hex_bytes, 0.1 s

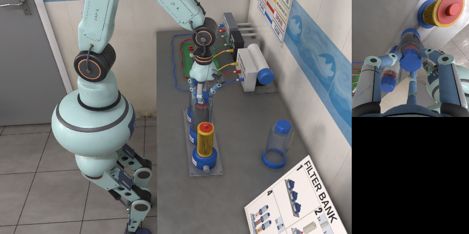R 74 699 871, -1 100 0, -98 0 -20, 43, tips 0 -29 146, 29 9 146, -21 21 146. Base. Camera 931, -2 68 74, 100 3 0

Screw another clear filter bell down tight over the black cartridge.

8038047D2800800800B0C8007C480D8568168137CC837814800800800
